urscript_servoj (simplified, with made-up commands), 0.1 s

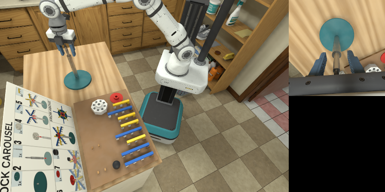R joints 61 38 65 0 76 -77, 370 -567 1082, 1 0 -100, -27 96 0, 46. Torso joints 494. Base. Camera 892 -51 1605, -60 -10 -80, -28 96 9
servoj([1.0723, 0.6671, 1.1398, 0.0048, 1.3323, -1.3476])
rq_move(148)
set_torso([0.494])
set_base([0.000, 0.000, 0.0000])

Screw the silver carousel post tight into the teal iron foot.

servoj([1.0727, 0.6689, 1.1480, 0.0059, 1.3219, -1.3479])
set_base([0.000, 0.000, 0.0001])
